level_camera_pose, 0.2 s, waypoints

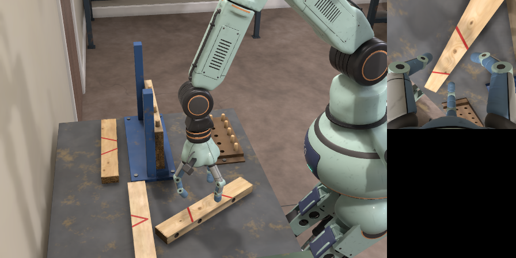R 36 805 929, 10 99 -11, -65 15 75, 83, tips 0 -49 147, 43 25 147, -43 25 147. Base. Camera 876, 1 56 83, 100 -1 0
R509701482510599489435515575083t500500500i500500500m500500500 B500500500

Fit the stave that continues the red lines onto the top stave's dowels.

R509703482510599489435515575083t500499500
